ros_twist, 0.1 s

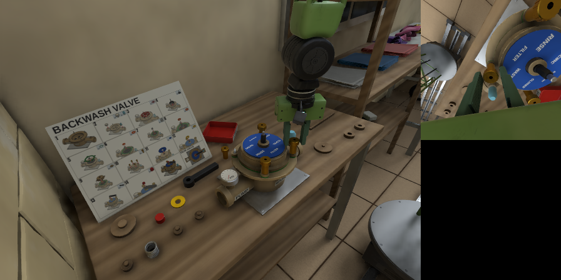R 720 58 137, 0 0 -100, 100 -5 0, 34. Base. Camera 911 567 529, 7 -82 -57, -99 -1 -11

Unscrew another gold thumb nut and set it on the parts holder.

twist: {linear: {x: 0.000, y: 0.000, z: 0.000}, angular: {x: 0.00, y: 0.00, z: -1.55}}
gripper: {position: 0.034}
cmd_vel: {linear: {x: 0.000, y: 0.000}, angular: {z: 0.00}}
